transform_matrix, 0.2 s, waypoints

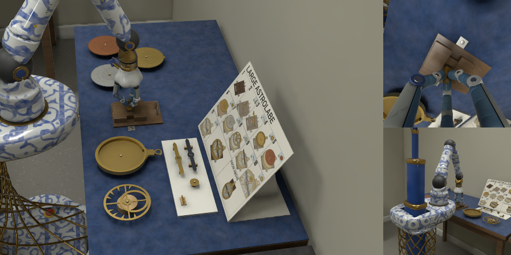R 400 94 63, 0 0 -100, 100 3 0, 6, tips 0 -12 146, 9 5 147, -9 5 147. Base. Camera 265 -1357 1266, 18 72 -67, 98 -19 6
matrix: -0.026 1.000 0.004 0.400 1.000 0.026 0.002 0.094 0.002 0.004 -1.000 0.063; gripper: 0.006; thumb: 0.000 -0.012 0.146; index: 0.009 0.005 0.147; middle: -0.009 0.005 0.147
base: 0.000 0.000 0.000

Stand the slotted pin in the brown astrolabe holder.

matrix: -0.025 1.000 0.009 0.400 1.000 0.025 0.001 0.097 0.001 0.009 -1.000 0.057; gripper: 0.000; thumb: 0.000 -0.006 0.144; index: 0.003 0.000 0.143; middle: -0.003 0.001 0.143
